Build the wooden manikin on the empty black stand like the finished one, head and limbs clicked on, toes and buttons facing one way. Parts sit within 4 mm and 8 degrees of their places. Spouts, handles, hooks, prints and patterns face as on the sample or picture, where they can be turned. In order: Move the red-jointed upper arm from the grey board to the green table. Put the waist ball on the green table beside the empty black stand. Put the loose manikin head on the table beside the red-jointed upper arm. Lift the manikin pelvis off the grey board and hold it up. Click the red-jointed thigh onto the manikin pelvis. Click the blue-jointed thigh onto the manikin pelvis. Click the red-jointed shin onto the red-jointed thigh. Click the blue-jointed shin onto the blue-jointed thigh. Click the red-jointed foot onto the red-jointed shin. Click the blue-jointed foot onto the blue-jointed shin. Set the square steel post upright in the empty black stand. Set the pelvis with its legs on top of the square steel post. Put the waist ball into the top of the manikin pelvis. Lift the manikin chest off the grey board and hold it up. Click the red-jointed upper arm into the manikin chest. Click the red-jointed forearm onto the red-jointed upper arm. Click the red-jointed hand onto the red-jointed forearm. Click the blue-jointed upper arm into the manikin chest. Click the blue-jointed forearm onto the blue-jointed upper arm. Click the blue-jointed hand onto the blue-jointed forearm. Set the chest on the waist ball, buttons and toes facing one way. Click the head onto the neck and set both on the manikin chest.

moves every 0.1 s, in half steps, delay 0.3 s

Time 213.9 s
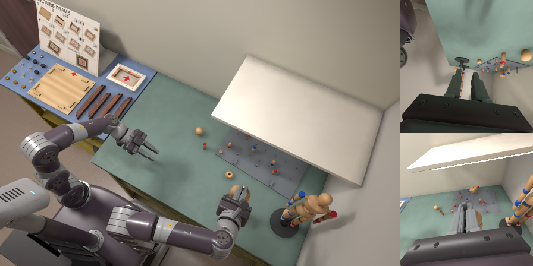C564 R533734317538545581590500457007e443708283 L449779362574557466542499591025e367709339

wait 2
R496498498
R496502498
R497506499
R498510501
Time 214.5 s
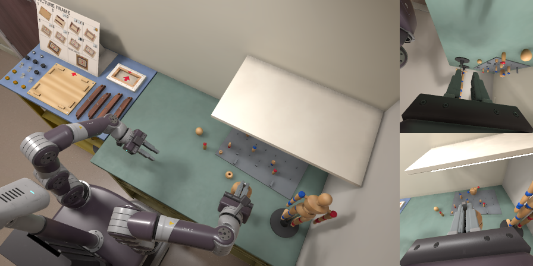C564 R534734318538545581590500457007e443708282 L449779362574557466542499591025e367709339

R497514499
R497512499
R497506499
hold
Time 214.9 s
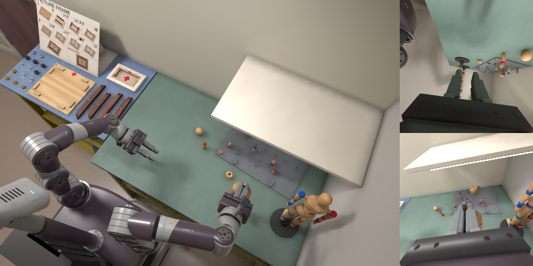C564 R533736318538545581590500457007e443708282 L449779362574557466542499591025e367709339

hold
hold
R497500499
R497502499
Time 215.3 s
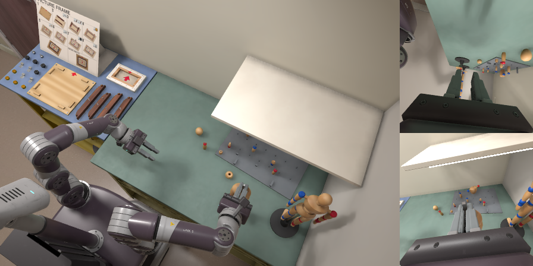C564 R533738318538545581590500457007e443708282 L449779362574557466542499591025e367709339

R498504501
R498502501
hold
R497498499
hold
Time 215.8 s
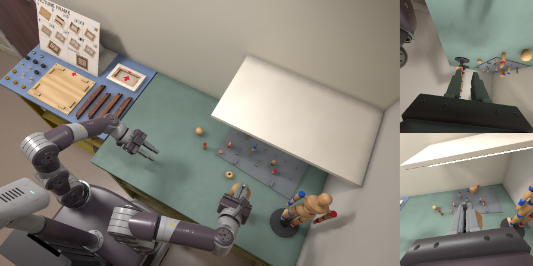C564 R533739318538545581590500457007e443708282 L449779362574557466542499591025e367709339

hold
R497506499
R497514499
R498514501
R500512500
hold
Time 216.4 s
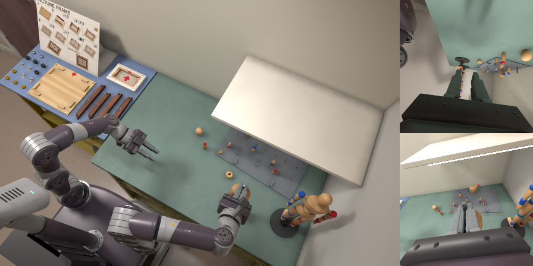C564 R533740318538545581590500457007e443708282 L449779362574557466542499591025e367709339

R499506498499500503500
hold
hold
R500508500498500501518
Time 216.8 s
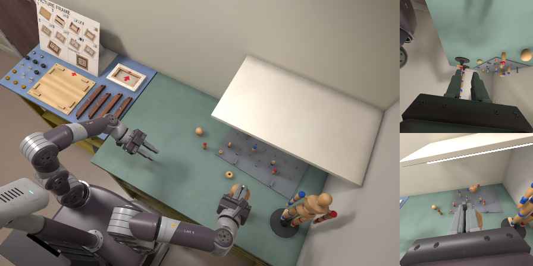C564 R533741318538544581590500457007e444708282 L449779362575557466542499591025e367709339

hold
hold
hold
R499504498
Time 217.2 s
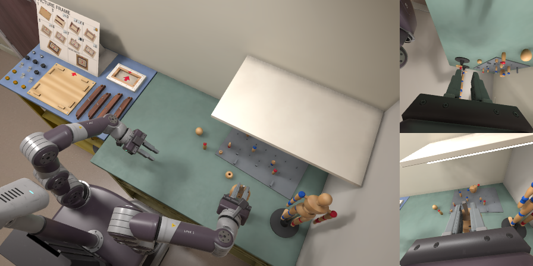C564 R533741318538545581590501457025e444708282 L449779362575557466542499591025e367709339

R491496484
R478482471501498502500
R451458468508488502500
R428444479515480505500
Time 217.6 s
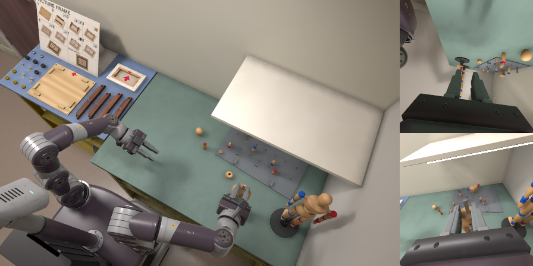C564 R533741318538545581590501457025e444708282 L449779362575557466542499591025e367709339

R419452512517472509500
R424472549517466509500
R436492581519466510500
R448506597520470511500
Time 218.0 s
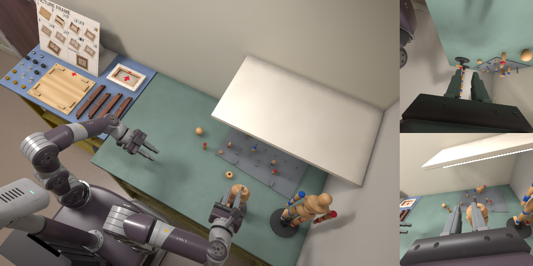C564 R522733313529540587594506466025e441708283 L449779362574557466542499591025e367709339

R460518606518476515500
R470530608514484517500
R481540606508492518500
R486548603504498519500
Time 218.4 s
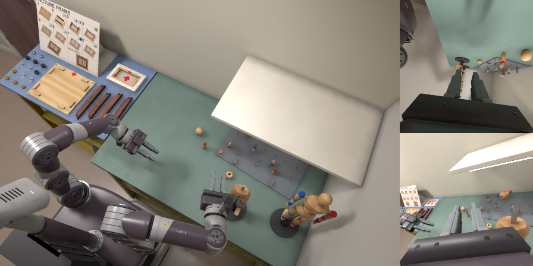C564 R510733332505528596598517490025e439708283 L449779362575557466542499591025e367709339

R492558597499506519500
R493566592495512519500e519498505
R496576585490518519500e519498510
R500582579486522520500e521498516
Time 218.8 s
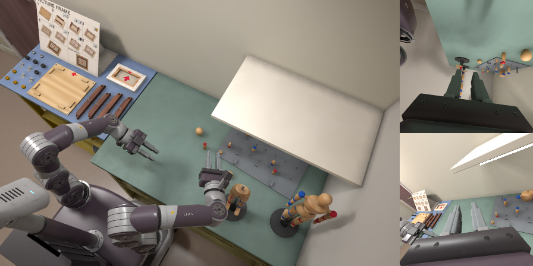C564 R507741351499525597596529494025e442709283 L449779362575557466542499591025e367709339

R501588566481526518500
R503590554477530516500
R506586538476530514500
R508584526477532511500
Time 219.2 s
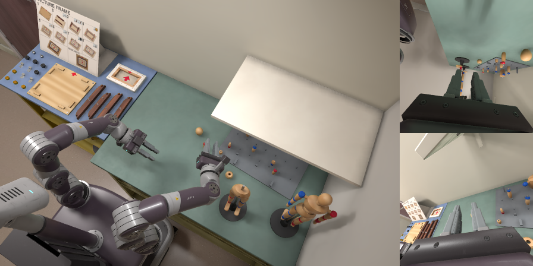C564 R507760370509535593588541476025e447709287 L449779362574557466542499591025e368708339

R510578513476532510500
R511574503474532508500
R512568493476532507500
R514564488477534504500
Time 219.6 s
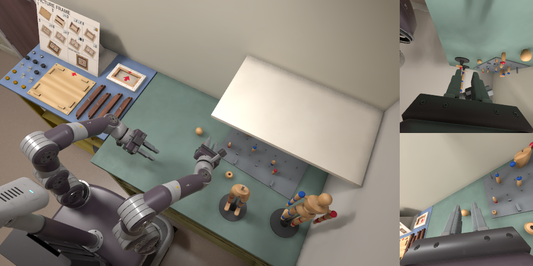C564 R509776376523549584578542454025e450709290 L449779362574557466542499591025e368708339

R516556479476534502500
R514552473476534502500
R515546466477534500500
R515540461478532499529
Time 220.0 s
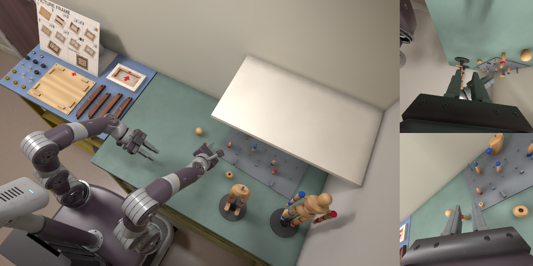C564 R512790375538564567563535431025e452711294 L449779362574557466542499591025e368708339

R515534459479534496500
R516530456479534496500
R517524453479534496500e508506521 Le500502500
R518520451481534495500e509504523
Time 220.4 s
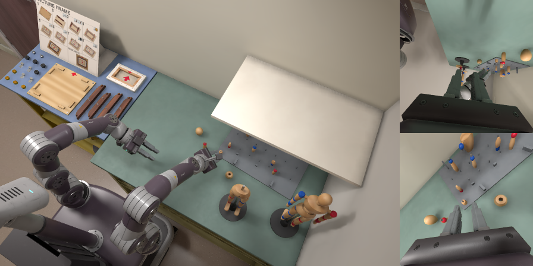C564 R515799368551573545544522413042e452715297 L449779362574557466542499591025e368708339

R515514454483532494500e507506519
R513508458485528495500e506508518
R510504469490520494500e505504513
R508502482494514497500
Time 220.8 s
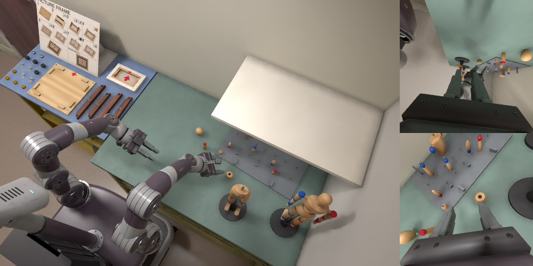C564 R519805358562576520522508403054e452717301 L449779362575557466542499591025e368708339

R504500491
hold
hold
hold
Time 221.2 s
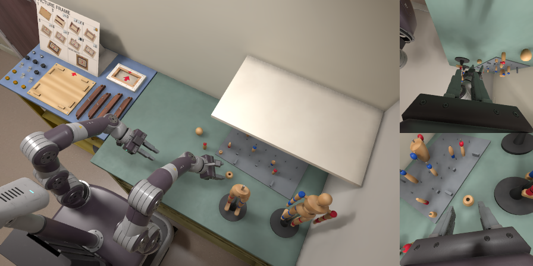C564 R521806353566575506509501400054e454718303 L449779362575557466542499591025e367709339

hold
hold
hold
R501498497
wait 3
R509512499
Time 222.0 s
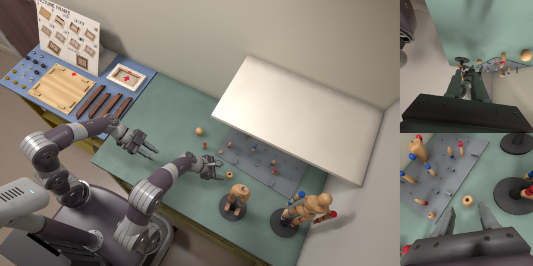C564 R521806352566575506509501400054e454718304 L449779362575557466542499591025e367709339

R523526500499500498500
R532536500
R534538499497500499500
R531534498
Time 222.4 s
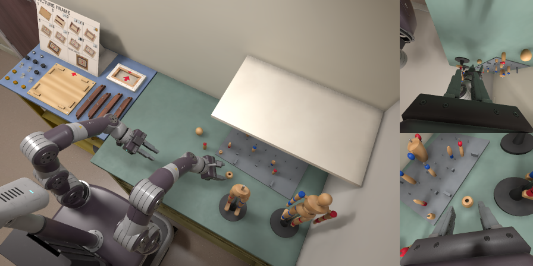C564 R523807352566575506509501400054e454719304 L449779362575557466542499591025e367709339

R527530498
R519522501
R513514499
R506506499
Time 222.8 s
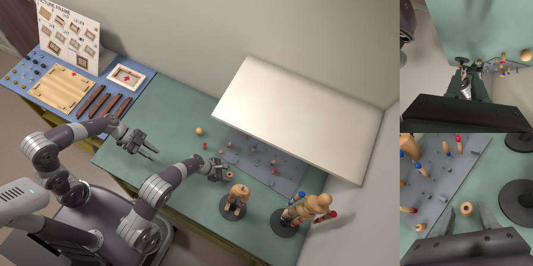C564 R530815352566575505509499400054e460723309 L449779362575557466542499591025e367709339

hold
hold
hold
R500498500499500498460
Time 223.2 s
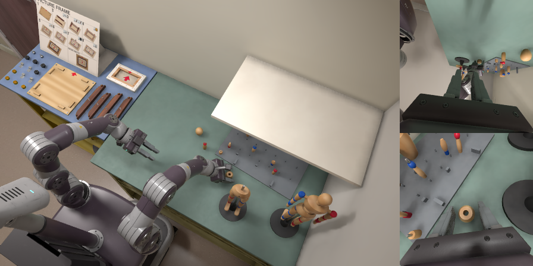C564 R532818353566575505509499400054e463726311 L449779362574557466542499591025e367709339

R500498500499500498460
R497498499500500500460
R497498499500500500490
R499494498500500500490
R499484498500500500490
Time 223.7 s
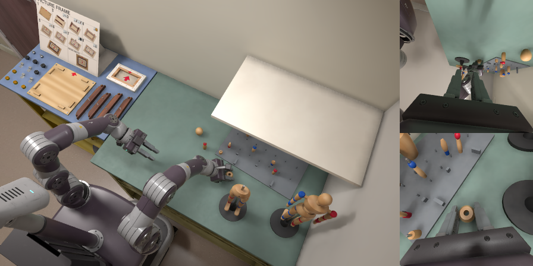C564 R532818353567574505509499400036e463726311 L449779362574557466542499591025e367709339

R499472498
R497464499
R497458499
R499464498
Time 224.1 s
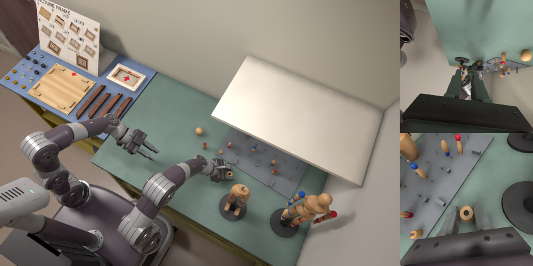C564 R532816353566575505509499400036e462725310 L449779362574557466542499591025e367709339

R499472498
hold
hold
hold
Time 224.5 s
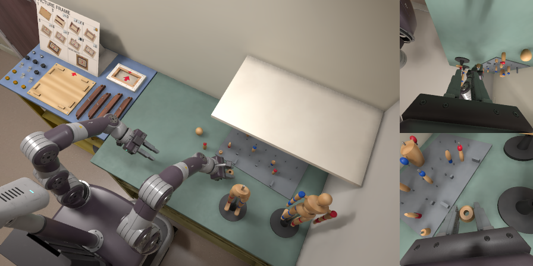C564 R532809353566575505509499400036e461722308 L449779362574557466542499591025e367709339

hold
R497476499
R500452500502498499500
R514432504501492495500
R526424508502484487500
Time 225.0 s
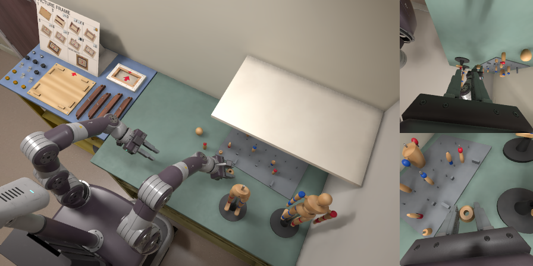C564 R532808353566575505509499400036e460721307 L449779362574557466542499591025e367709339

R536424518507478480500
R538430529512474477500
R533430537515472478500
R527426538515470478500
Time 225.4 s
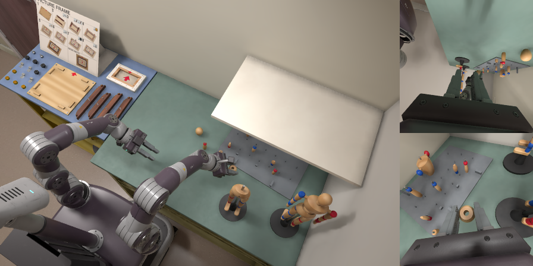C564 R535796354569572510515499401036e458717303 L449779362574557466542499591025e367709339

R517422537516470479500
R508420534515468482500
R500418532514466485500
R494414529513464486500
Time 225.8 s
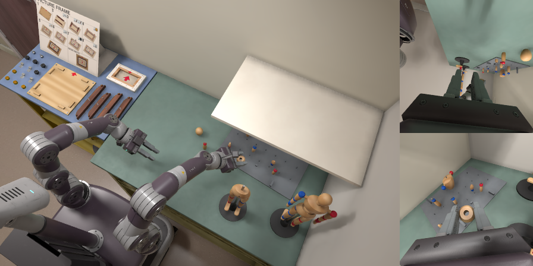C564 R542782361575559530534504406036e456716299 L449779362574557466542499591025e367709339

R484412521509464488500
R478410510506464490500
R474414494500464493500
R471424478493466495500
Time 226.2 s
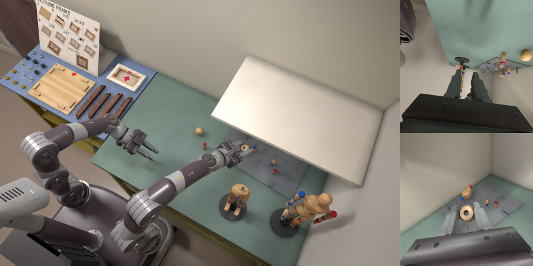C564 R543766368571547553556508417036e453715294 L449779362574557466542499591025e367709339

R469430451484472500500
R470436428477480504500
R476446407474490508500
R481454395473498509500
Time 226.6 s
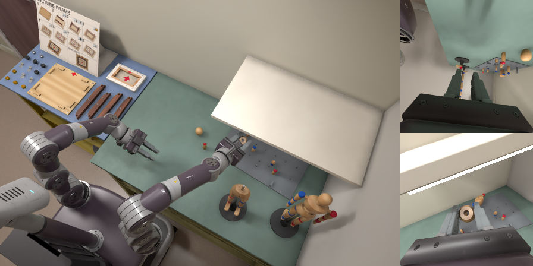C564 R538749368558543570575505434036e449708289 L449779362574557466542499591025e367709339

R485460391474506511500
R486462392477512511500
R486464392479514512500
R485466391482516513500
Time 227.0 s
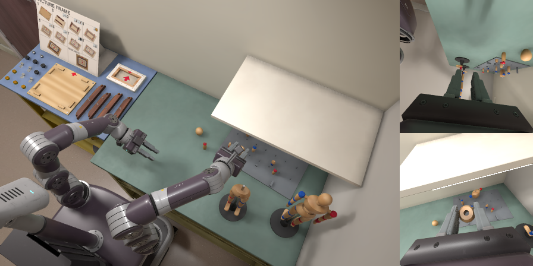C564 R533737350549556567582498442036e442707283 L449779362574557466542499591025e367709339

R486470397485518513500
R490476407489518513500
R497490435494512510500
R502504464499508505500
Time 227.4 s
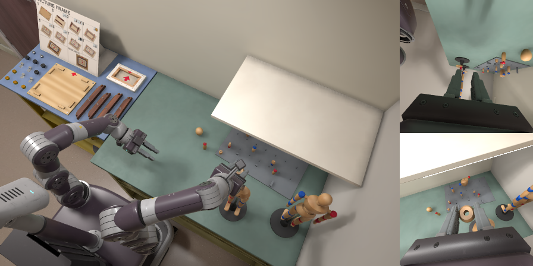C564 R530730328549569554577496436036e437707282 L449779362574557466542499591025e367709339

R504508486
hold
hold
hold
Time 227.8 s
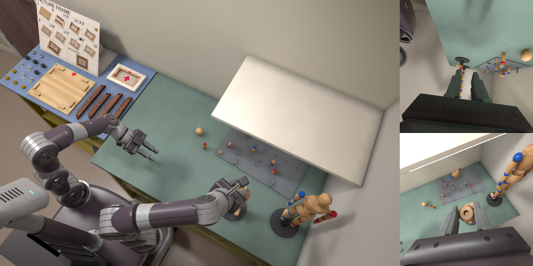C564 R529727314548574546571498430036e436707283 L449779362575557466542499591025e367709339

R500498500
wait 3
R510502513502500499500
R521504525503500501500
R526504529
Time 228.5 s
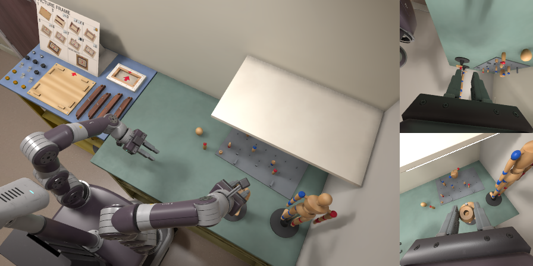C564 R529728313548574546570498429036e436707283 L449779362574557466542499591025e367709339

R522502522
R511502512502500499500
hold
hold
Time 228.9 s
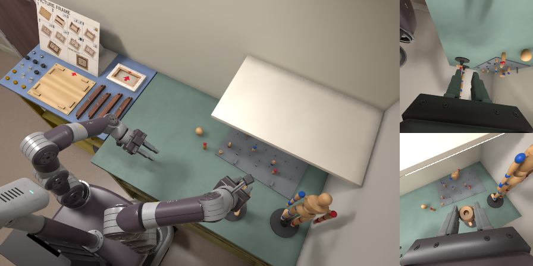C564 R533729317548574547570499429036e440707283 L449779362575557466542499591025e367709339

hold
hold
hold
hold
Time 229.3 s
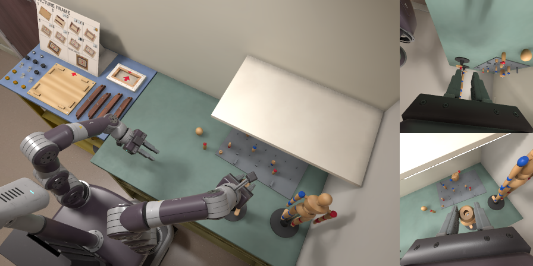C564 R535729319548574547570499429036e442707283 L449779362575557466542499591025e367709339

R497504499
R497510499
R499512498
R499508498
R497504499
hold
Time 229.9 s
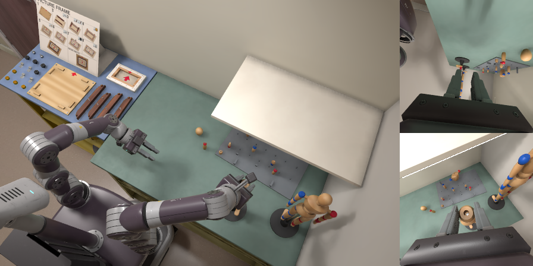C564 R535731319548574547570499429036e441707283 L449779362574557466542499591025e367709339

hold
hold
R498500501
R498504501
hold
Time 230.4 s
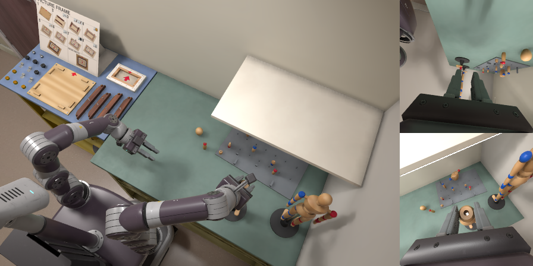C564 R535732319548574547570499429036e441707283 L449779362574557466542499591025e367709339

R499502498
hold
hold
hold
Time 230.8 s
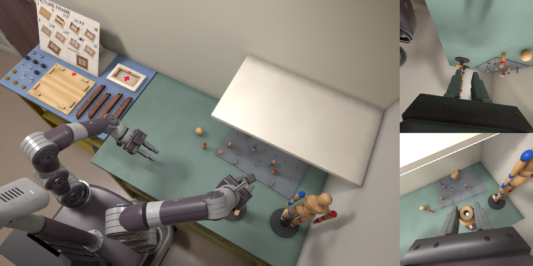C564 R535733319548574547570499429036e441707283 L449779362574557466542499591025e367709339

R498508501
R498516501
R497522499
R497524499
R497526499
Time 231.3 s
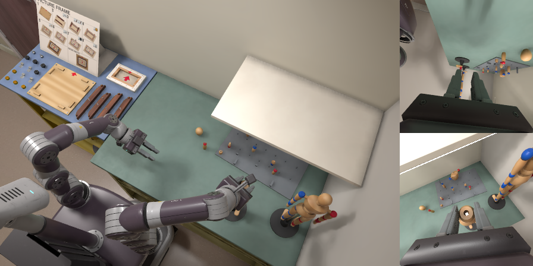C564 R535734319548574547570500429036e440707283 L449779362574557466542499591025e367709339

R500526500
R500520500
R498516501
hold
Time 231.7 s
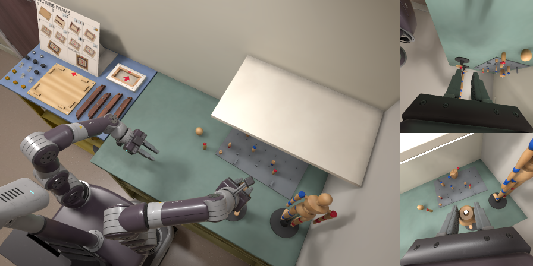C564 R535740319548574547571499429036e439707283 L449779362574557466542499591025e367709339

R497504499
hold
hold
R500504500498500501519
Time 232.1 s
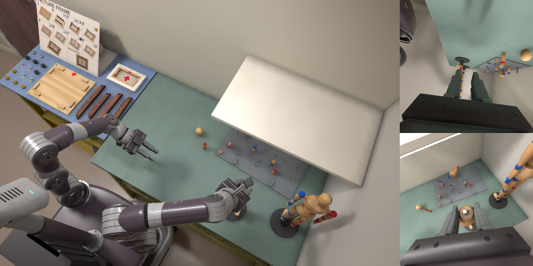C564 R535742319549573547570499429036e439707283 L449779362575557466542499591025e367708339

hold
hold
hold
R495496499501500502500
R480486493505500504500
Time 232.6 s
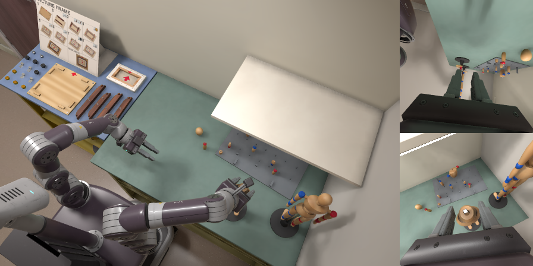C564 R535743319548574547570499429055e439707283 L449779362574557466542499591025e367709339

R462476490507500508500
R432472495513502518500
R412478507518504527500
R414494522522504534500
